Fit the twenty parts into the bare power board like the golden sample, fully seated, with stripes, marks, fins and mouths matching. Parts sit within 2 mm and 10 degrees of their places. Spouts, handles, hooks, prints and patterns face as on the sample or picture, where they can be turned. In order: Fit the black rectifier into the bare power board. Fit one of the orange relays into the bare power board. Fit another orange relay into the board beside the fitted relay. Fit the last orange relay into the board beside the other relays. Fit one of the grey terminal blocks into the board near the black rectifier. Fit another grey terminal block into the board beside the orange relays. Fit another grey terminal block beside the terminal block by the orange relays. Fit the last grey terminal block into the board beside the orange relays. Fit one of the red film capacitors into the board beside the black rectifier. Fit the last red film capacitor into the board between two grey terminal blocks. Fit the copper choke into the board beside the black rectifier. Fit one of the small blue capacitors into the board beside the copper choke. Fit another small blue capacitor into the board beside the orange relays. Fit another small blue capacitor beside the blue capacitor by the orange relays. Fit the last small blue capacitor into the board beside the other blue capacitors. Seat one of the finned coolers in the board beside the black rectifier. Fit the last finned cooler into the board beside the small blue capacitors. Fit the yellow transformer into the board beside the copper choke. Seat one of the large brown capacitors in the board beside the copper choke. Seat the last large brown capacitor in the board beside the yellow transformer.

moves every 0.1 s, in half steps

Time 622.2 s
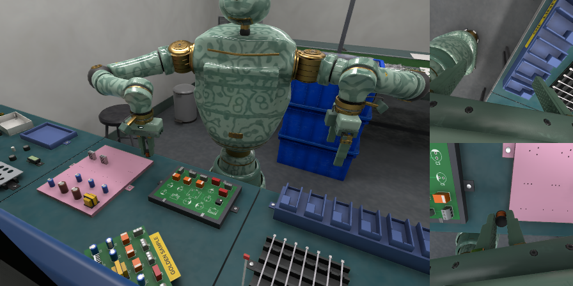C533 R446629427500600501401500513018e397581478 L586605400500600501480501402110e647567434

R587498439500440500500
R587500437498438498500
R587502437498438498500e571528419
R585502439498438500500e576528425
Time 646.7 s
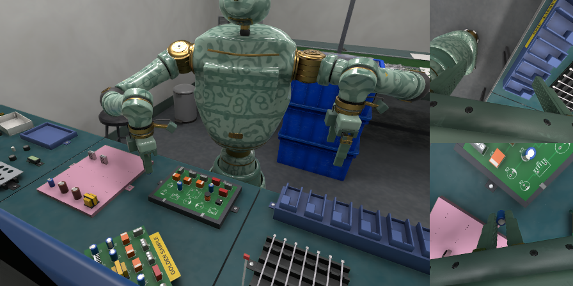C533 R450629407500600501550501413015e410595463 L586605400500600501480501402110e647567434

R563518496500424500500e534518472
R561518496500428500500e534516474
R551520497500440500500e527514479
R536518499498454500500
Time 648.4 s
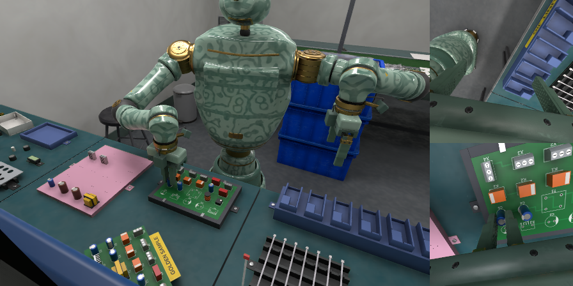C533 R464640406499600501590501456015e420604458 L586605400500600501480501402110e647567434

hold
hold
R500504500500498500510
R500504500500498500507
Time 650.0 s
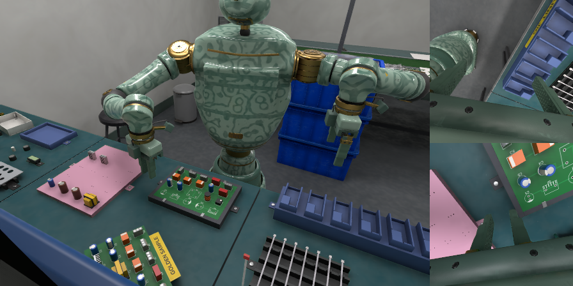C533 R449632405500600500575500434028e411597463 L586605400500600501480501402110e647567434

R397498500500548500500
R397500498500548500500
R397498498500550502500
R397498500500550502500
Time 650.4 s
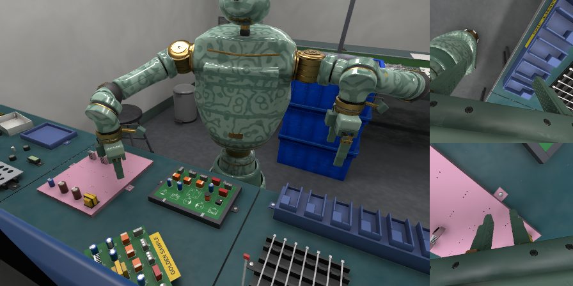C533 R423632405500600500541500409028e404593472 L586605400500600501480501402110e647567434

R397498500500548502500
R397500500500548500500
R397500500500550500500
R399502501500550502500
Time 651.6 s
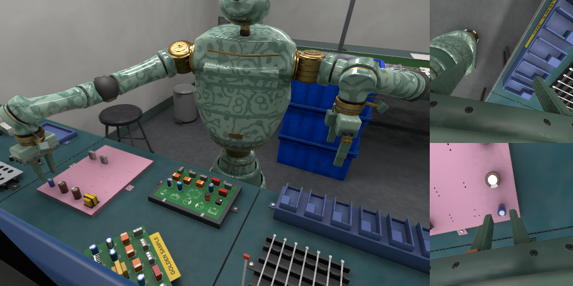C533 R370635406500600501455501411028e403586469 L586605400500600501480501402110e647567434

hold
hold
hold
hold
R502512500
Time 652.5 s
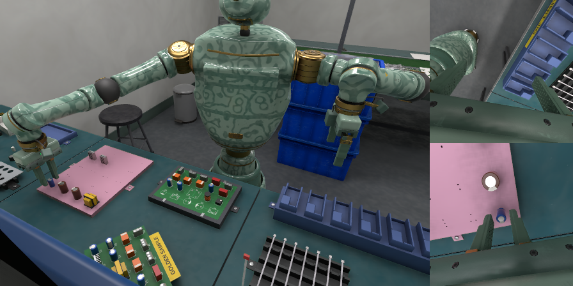C533 R370641406500600500456500410028e403589470 L586605400500600501480501402110e647567434

R500508500500500500482
hold
hold
hold
R500496502
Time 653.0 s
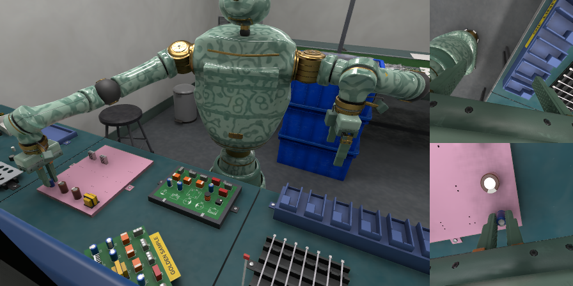C533 R370642406500600500456500410015e404589469 L586605400500600501480501402110e647567434

R500486502
R502472500500498500500
R512454500500494500500
R528444500500486500500
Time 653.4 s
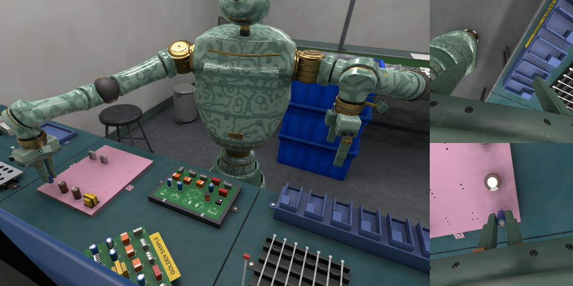C533 R371636406500600500457500410015e403588470 L586605400500600501480501402110e647567434

R553448497500474500500
R575460496500464500500
R596478495502454498500
R606494492502448498500
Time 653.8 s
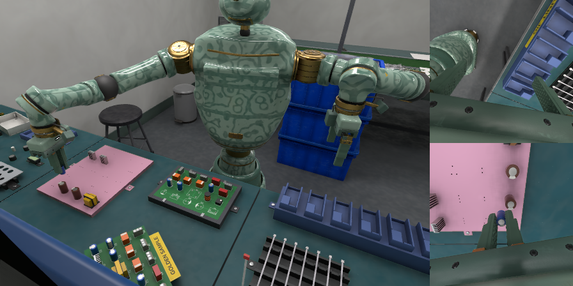C533 R386627404499600500482500402015e401587473 L586605400500600501480501402110e647567434

R610500490500446498500
R610500492500446498500
R610502492502444498500
R612502493502444498500
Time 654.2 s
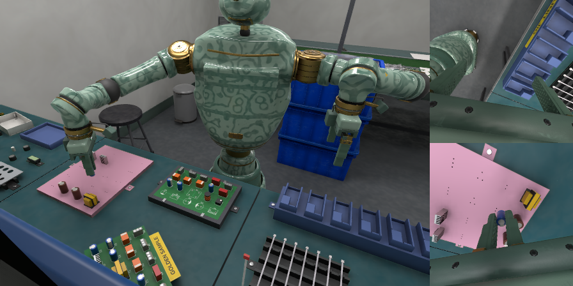C533 R409627402499600500523500403015e403590471 L586605400500600501480501402110e647567434

R612502491500446498500
R610502490500446498500
R610506492500446498500
R608512492500446500500e543526461
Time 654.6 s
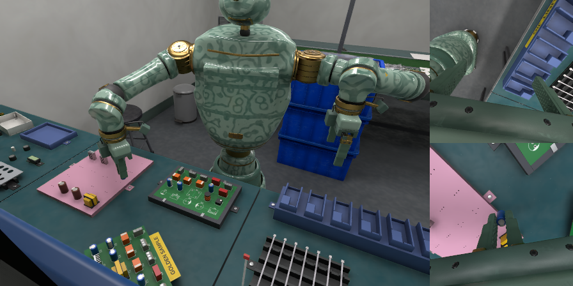C533 R434628400500600501561501420015e409593464 L586605400500600501480501402110e647567434

R608518492500448500500
R602520491500450500500
R584520493500460500500
R561520496500470500500e529512480
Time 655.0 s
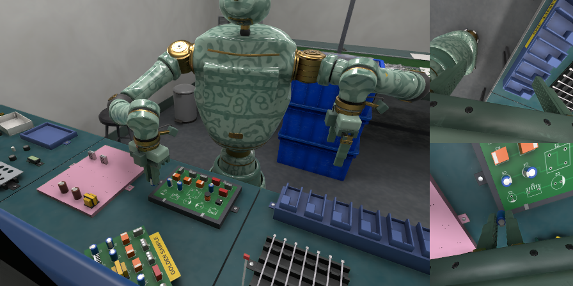C533 R455633398499600501585501447015e419598455 L586605400500600501480501402110e647567434

R536514499498482498500e515504490
R516508500498492498500
R504504503500498500500
hold
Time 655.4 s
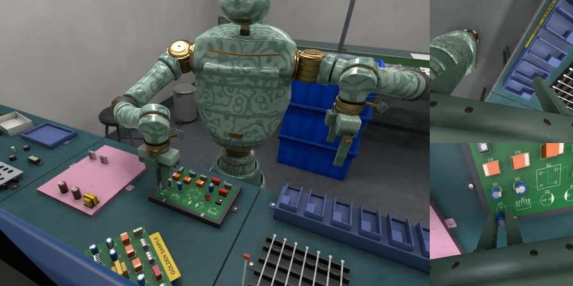C533 R460635397500600500589501455015e422599454 L586605400500600500480500402110e647567434

hold
R500508500
R500518502
R500518502
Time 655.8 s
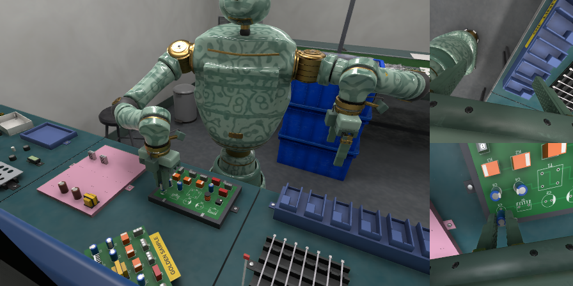C533 R460637397499600501589501455015e422601455 L586605400500600501480501402110e647567434

R500512500
R500510500
R502510502
R500508502
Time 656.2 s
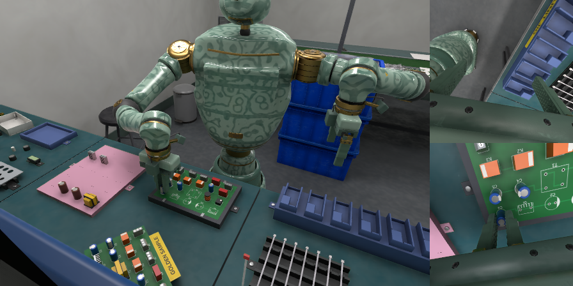C533 R460640397499600501589501455015e423603455 L586605400500600501480501402110e647567434

R500504500
hold
hold
R500504500500500500510
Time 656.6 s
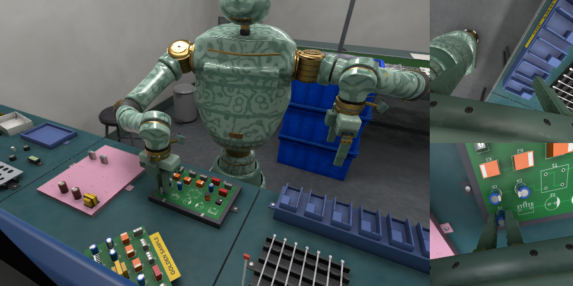C533 R460640397500600501589501455015e423603455 L586605400500600500480500402110e647567434

R500504500500500500507
hold
hold
R500490502
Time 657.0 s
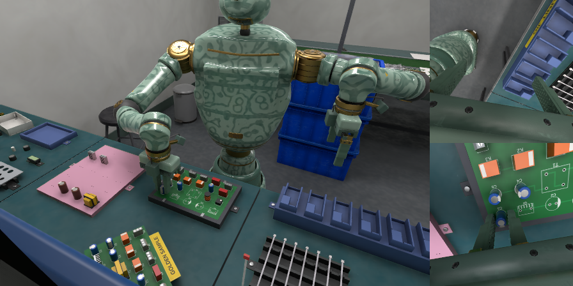C533 R460641397500600501589501455022e423603455 L586605400500600501480501402110e647567434

R500480502
R500470502
R500462502
R491466507
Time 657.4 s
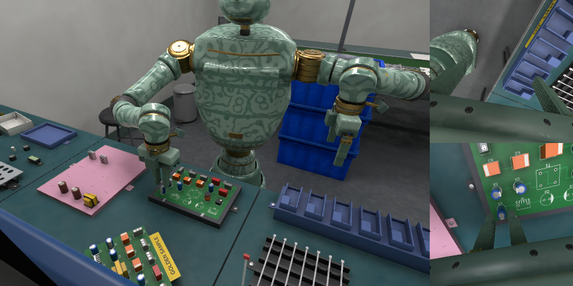C533 R460634398500600500589501455022e421598454 L586605400500600501480501402110e647567434

R478480515
R458492527500500498514
R438496538e454504546
R425498549e448504560
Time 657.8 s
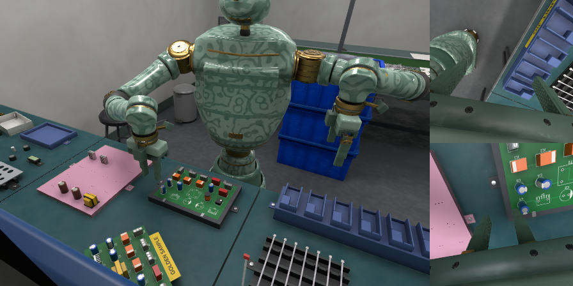C533 R452632403500600500589500455036e414597460 L586605400500600501480501402110e647567434

R418498554e446498570
R416498555e448494574
R414500557e452492576
R414502555e457490577
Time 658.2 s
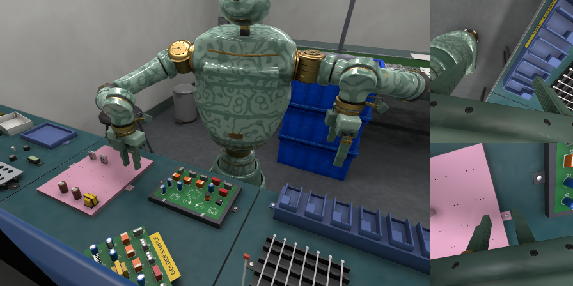C533 R431632417500600500589500455036e402596477 L586605400500600501480501402110e647567434

R414504555e463488578
R414506555e469488579
R416506555
R420506554500500502500
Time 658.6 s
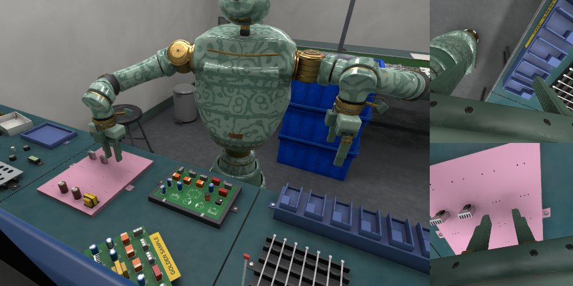C533 R412633429500600500590500455036e395593495 L586605400500600501480501402110e647567434

R427508549
R440506538
R460504525
R480502513
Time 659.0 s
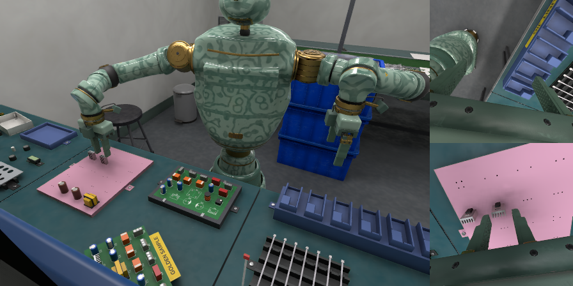C533 R401634436500600500590500456036e392588507 L586605400500600501480501402110e647567434

hold
R498500502
hold
hold
R502510502
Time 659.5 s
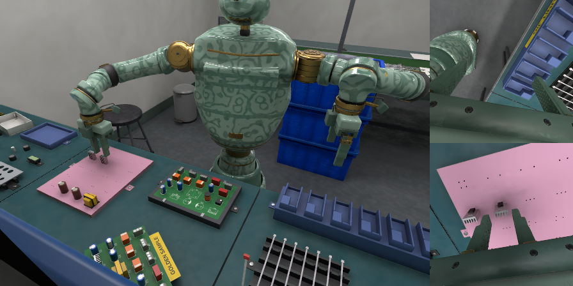C533 R401634436499600500590501456036e392587507 L586605400500600501480501402110e647567434

R502522502502500500500
R500526502
R500522500
R502514500
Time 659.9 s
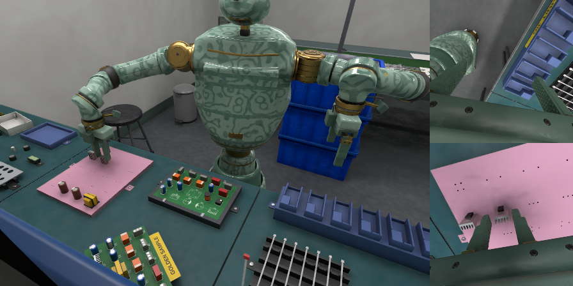C533 R401639437499600501590501456036e392589507 L586605400500600501480501402110e647567434

hold
R500502500
hold
R500500500500500500482
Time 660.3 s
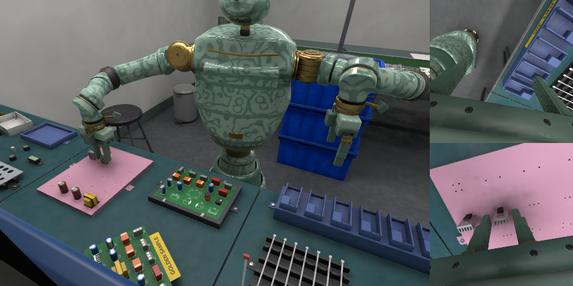C533 R401640436499600501590501456036e393590507 L586605400500600501480501402110e647567434

hold
hold
hold
R500492502500500500494
R500478502
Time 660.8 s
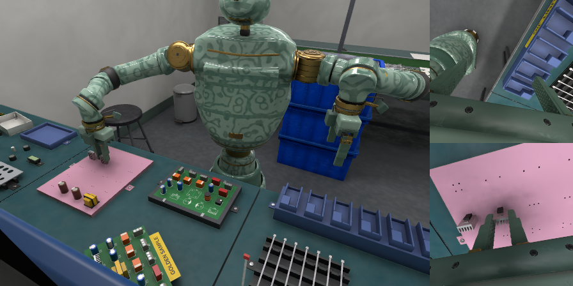C533 R401640436499600501590501456023e392590507 L586605400500600501480501402110e647567434

R506462497
R517448492
R533444480
R555454467
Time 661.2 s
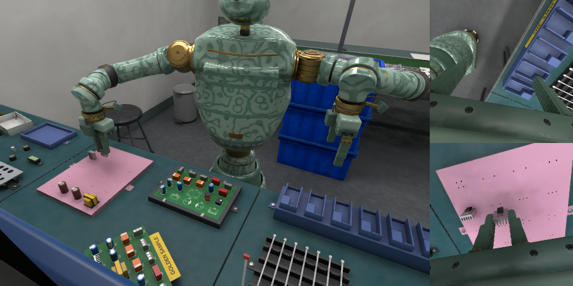C533 R404630434499600501589501455023e392587503 L586605400500600500480501402110e647567434

R575470455
R587486449
R592494448
R594498446
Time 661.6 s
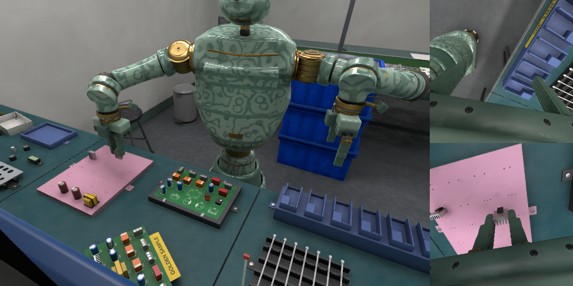C533 R422626423499600501589501455023e396590486 L586605400500600501480501402110e647567434

R594500446
R594500448e545516419
R594498448
R594498448
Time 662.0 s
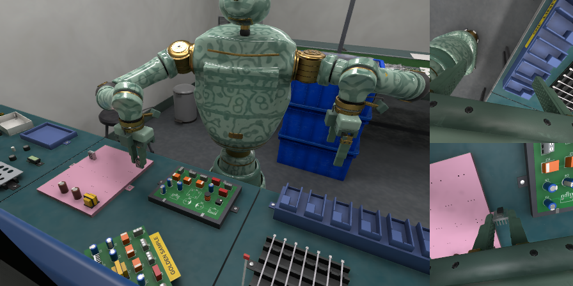C533 R443626411499600502589501455023e406592468 L586605400500600501480501402110e647567434

R592498446
R592500446
R592500448e573508435
R594500448
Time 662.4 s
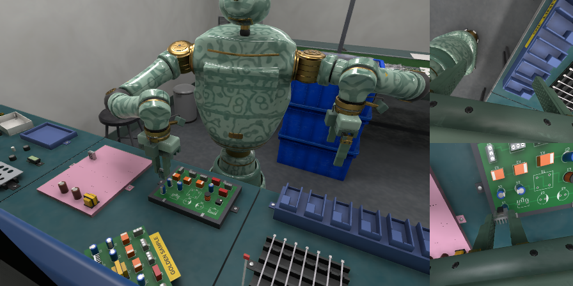C533 R463626399499600502589502455023e421592451 L586605400500600501480501402110e647567434

R594506448
R594510446
R592516448
R589520449496500499500e601516469
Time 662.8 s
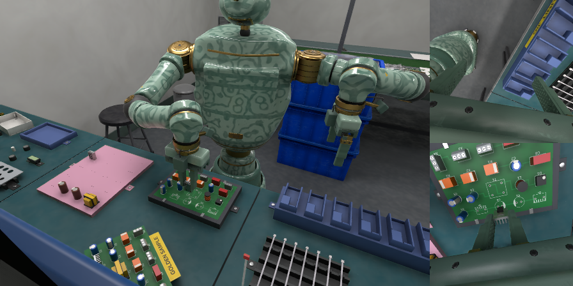C533 R484629387499600502589502455023e441592440 L586605400500600501480501402110e647567434

R579522454
R561522464
R541518477498500498500
R520514488
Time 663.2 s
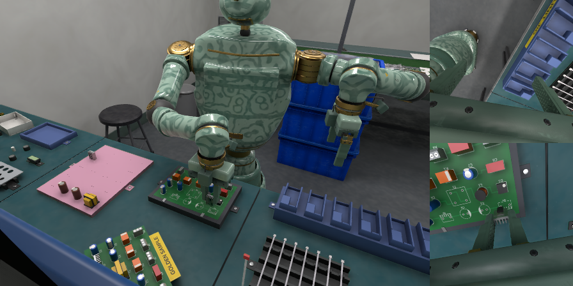C533 R498633378499600501589501455023e458594436 L586605400500600501480501402110e647567434

R504510497
R500504500
hold
hold
